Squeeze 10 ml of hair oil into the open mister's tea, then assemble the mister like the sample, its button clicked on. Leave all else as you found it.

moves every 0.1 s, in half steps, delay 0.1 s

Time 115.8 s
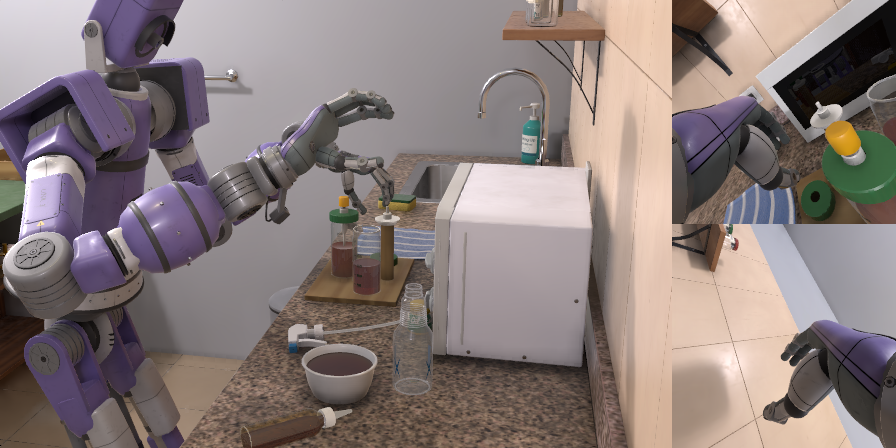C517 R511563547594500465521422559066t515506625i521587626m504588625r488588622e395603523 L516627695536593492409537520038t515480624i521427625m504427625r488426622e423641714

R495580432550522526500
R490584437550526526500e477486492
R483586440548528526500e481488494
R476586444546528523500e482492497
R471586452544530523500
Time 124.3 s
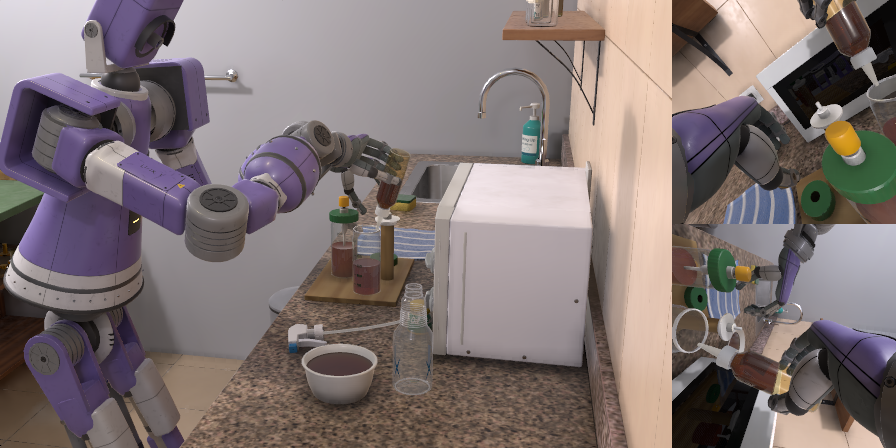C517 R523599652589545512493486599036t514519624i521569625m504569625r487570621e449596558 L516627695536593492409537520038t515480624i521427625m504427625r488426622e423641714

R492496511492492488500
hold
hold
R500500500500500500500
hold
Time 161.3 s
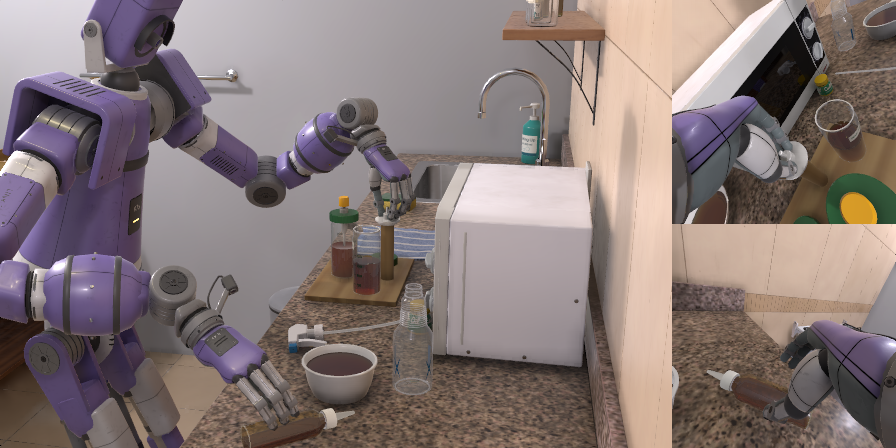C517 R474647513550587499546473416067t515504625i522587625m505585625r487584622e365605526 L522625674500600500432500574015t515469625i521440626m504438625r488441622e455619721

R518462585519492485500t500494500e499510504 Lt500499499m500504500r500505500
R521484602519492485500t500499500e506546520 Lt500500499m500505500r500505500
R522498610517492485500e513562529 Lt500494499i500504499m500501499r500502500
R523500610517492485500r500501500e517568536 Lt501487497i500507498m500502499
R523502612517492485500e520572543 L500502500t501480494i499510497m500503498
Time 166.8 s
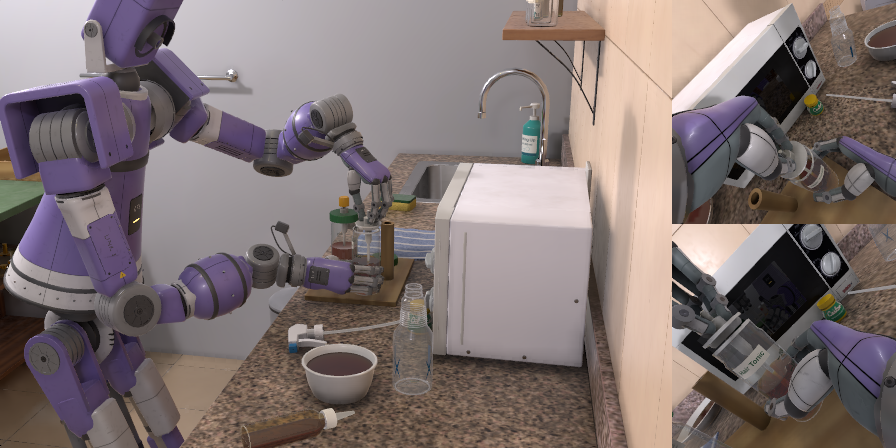C517 R511650655574521564565499424048t516512624i521574625m503575625r487577621e402645597 L511622655500600500423500564010t515465625i521440626m504441625r488447622e460605730

L500510500
L498510500
L500514500t502485495i500510497
L500500500t502482494i499511497m500504499
hold
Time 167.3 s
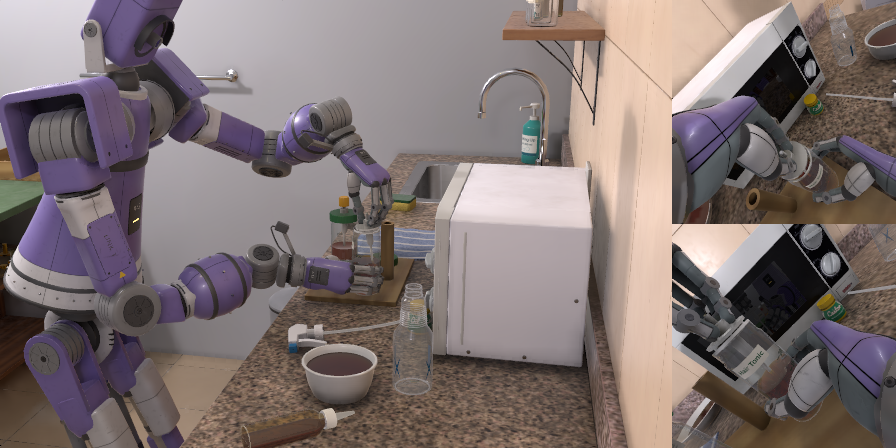C517 R511650655574521564565499424048t516512624i521574625m503575625r487577621e402645597 L511623655501600500423501564010t515467625i521441625m504442624r488447622e459605730

hold
Li500512496
hold
hold
L500492500t502482494
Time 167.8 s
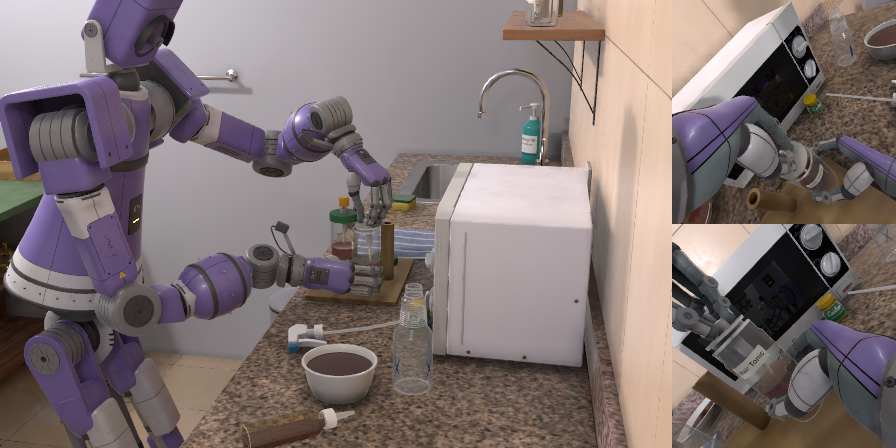C517 R511650655574521564565499424047t516512624i521574625m503575625r487577621e402645597 L511622655500600500423500564009t515466625i522441626m504442625r488447622e459605730

L500486500
L500486500t502484495i498510496
L500494500t501487496i498509497
hold
Lm501504498
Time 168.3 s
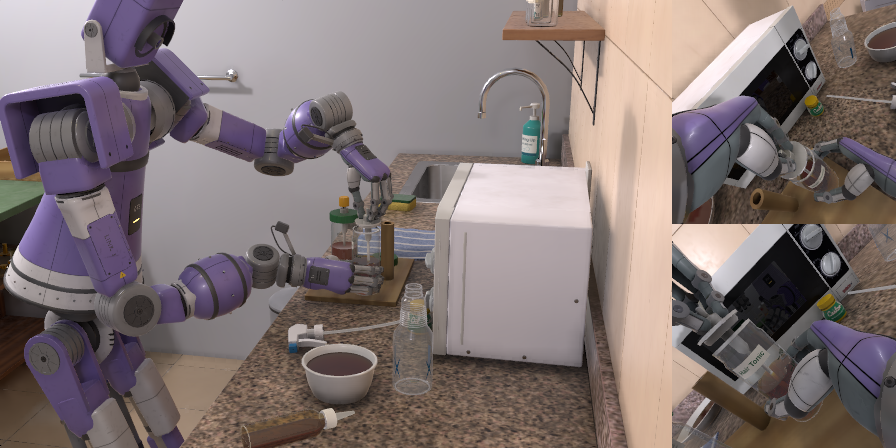C517 R511650655574521564565499424047t516512624i521574625m503575625r487577621e402645597 L511620655500600500423500564010t515466625i521440626m504442625r488447622e460604730

hold
hold
L500502498
L500506498
L500508500
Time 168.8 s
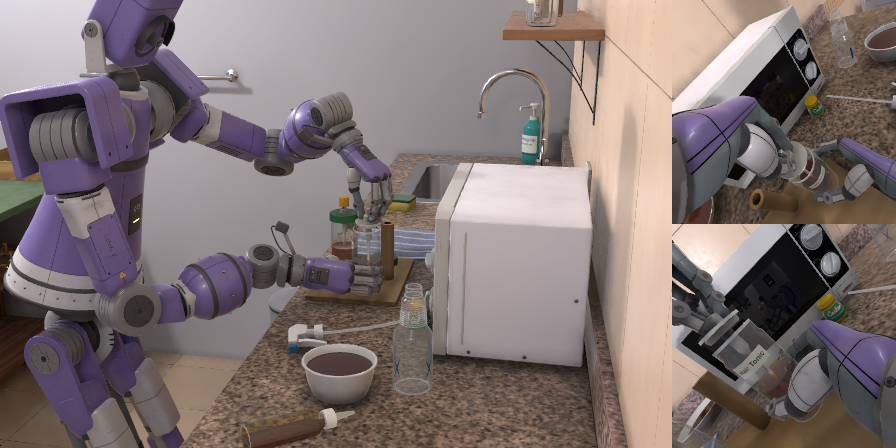C517 R511650655574521564565499424047t516512624i521574625m503575625r487577621e402645597 L511621655500600500423500564010t515466625i521440626m504441625r488447622e460605730

L500510500
L500510500
L500510500
L500510500
L500512500t502486496
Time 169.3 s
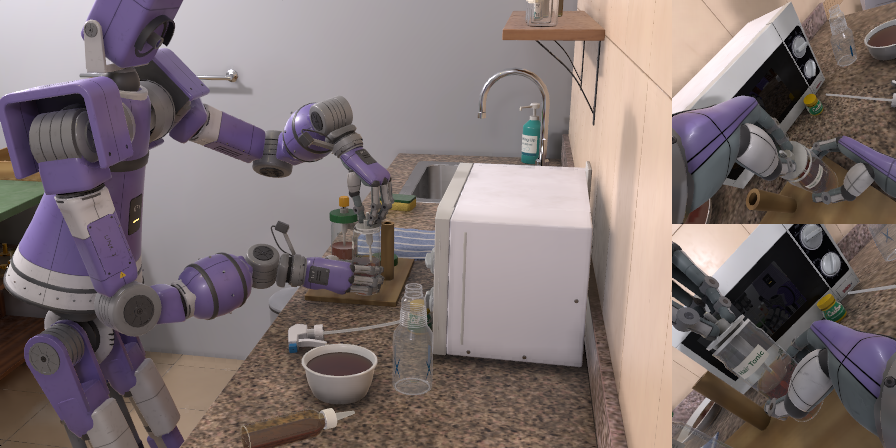C517 R511650655574521564565500424047t516512624i521574625m503575625r487577621e402645597 L511622655500600500423500564010t515466625i521441626m504442625r488447622e459605730

L500500500500500500500t502483494i499511496
Lt502481493
hold
Lt502482494i499512496
hold
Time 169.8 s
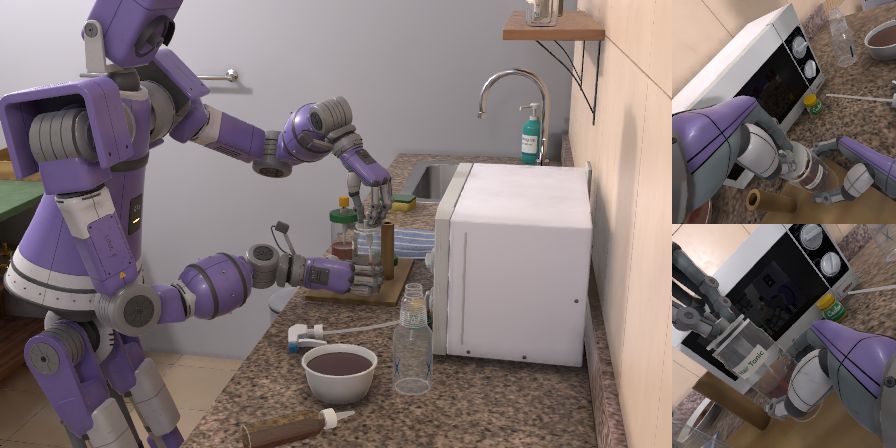C517 R511650655574521564565500424047t516512624i521574625m503575625r487577621e402645597 L511622655501600499423501564010t515466625i521441626m504442625r488447622e459605730

hold
L500492500
L500486502
L500488500
L500494500
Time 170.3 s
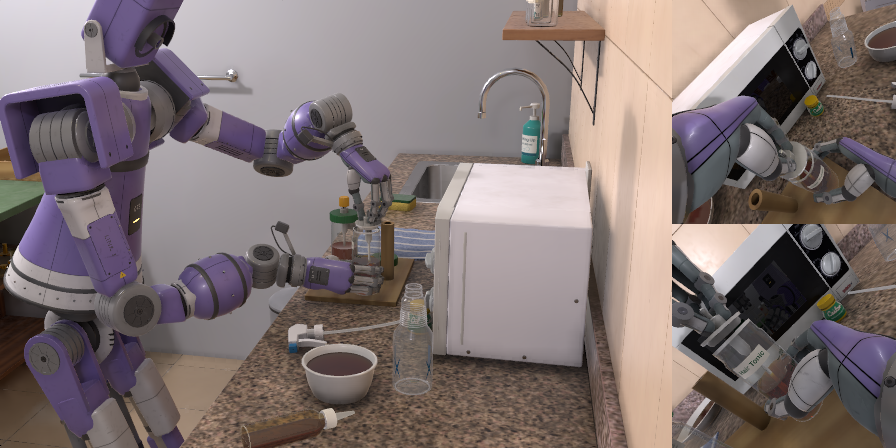C517 R511650655574521564565499424047t516512624i521574625m503575625r487577621e402645597 L511621655500600500423501564010t515466625i521440626m504441625r488447622e460605730

hold
hold
hold
L500502500
hold
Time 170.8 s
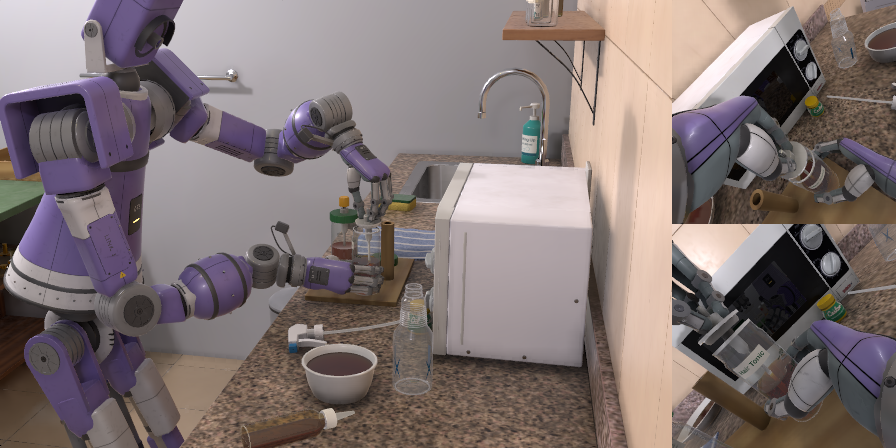C517 R511650655574521564565499424047t516512624i521574625m503575625r487577621e402645597 L511620655500600500423501564010t515466625i521440626m504441625r488447622e460605730

L500506500
L500508500
L500510500
L500510500
L500510500
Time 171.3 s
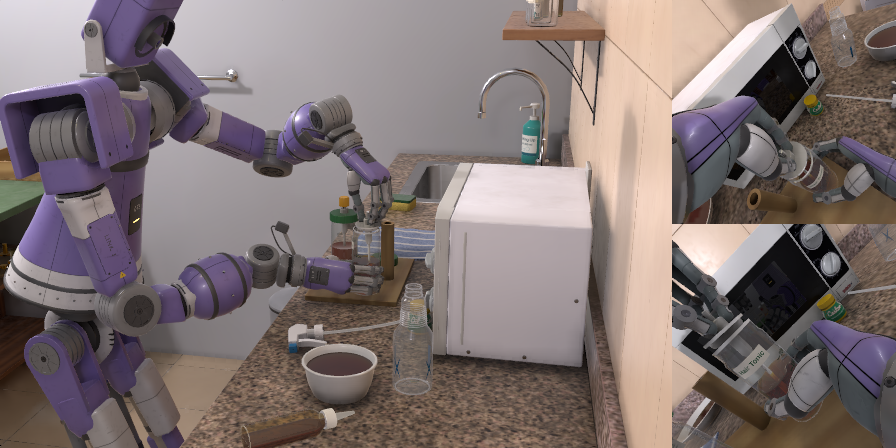C517 R511650655574521564565499424047t516512624i521574625m503575625r487577621e402645597 L511622655500600500423501564010t515466625i521440626m504441625r488447622e459605730

L500508500
L500512500
L500516500502500502500
L500500500500500500500
L502492500500500500500
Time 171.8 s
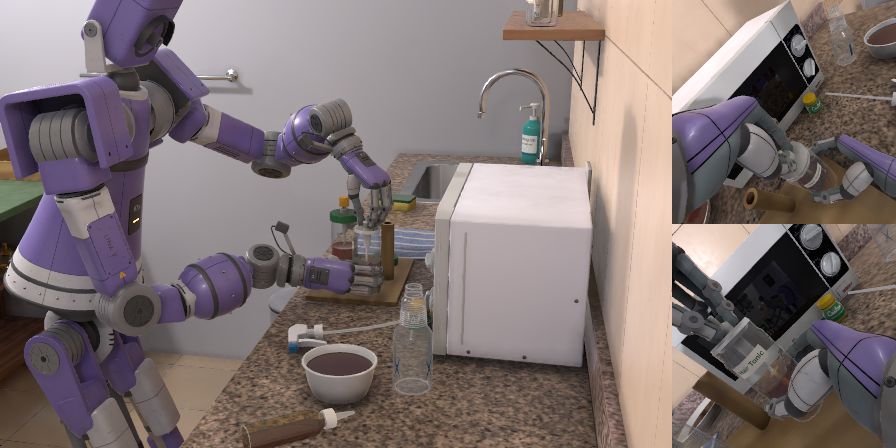C517 R511650655574521564565500424047t516512624i521574625m503575625r487577621e402645597 L511624655500600500423500564010t515466625i521441626m504442625r488447622e459606730

hold
hold
hold
hold
Lt501485495m500503499
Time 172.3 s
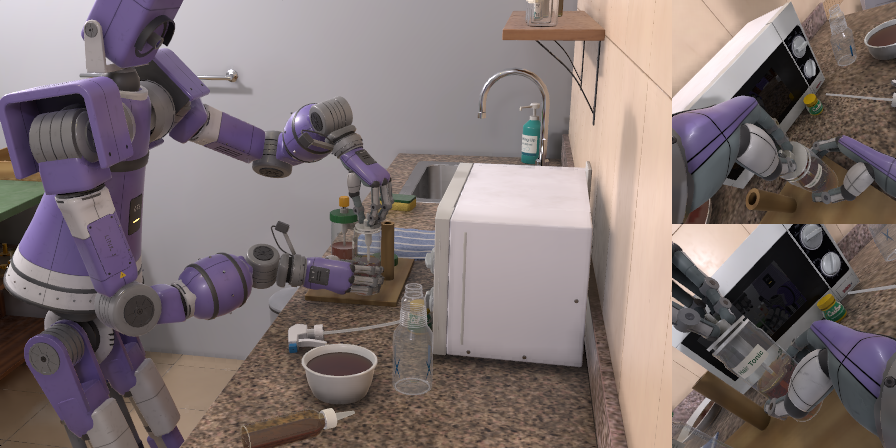C517 R511650655574521564565499424047t516512624i521574625m503575625r487577621e402645597 L511623655500600500423501564010t515466625i521441626m504442625r488447622e459605730

Lt500487496i500510496
hold
hold
Lt501487496
hold
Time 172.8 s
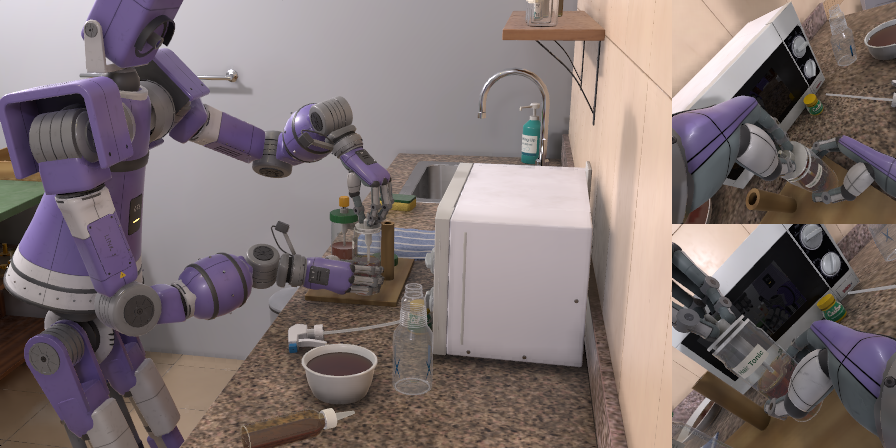C517 R511650655574521564565500424047t516512624i521574625m503575625r487577621e402645597 L511623655500600500423501564010t514466625i522441626m504441625r488447622e459605730

hold
hold
hold
hold
hold
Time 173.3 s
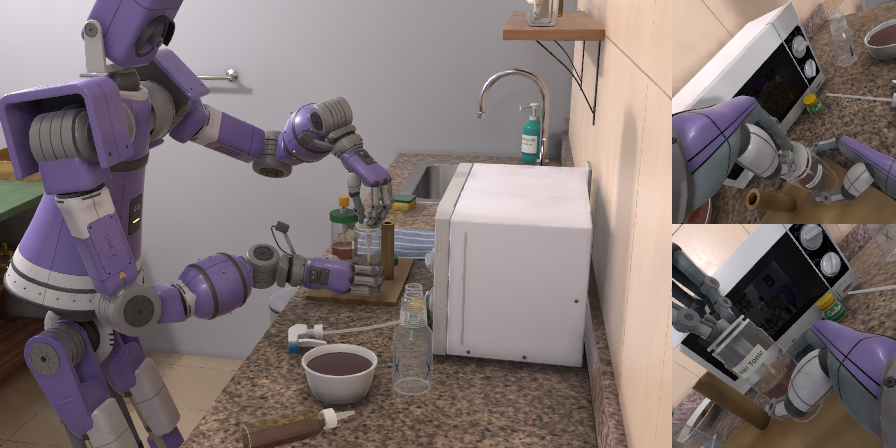C517 R511650655574521564565500424047t516512624i521574625m503575625r487577621e402645597 L511623655500600500423501564010t514466625i522441626m504441625r488447622e459605730

hold
hold
hold
hold
hold
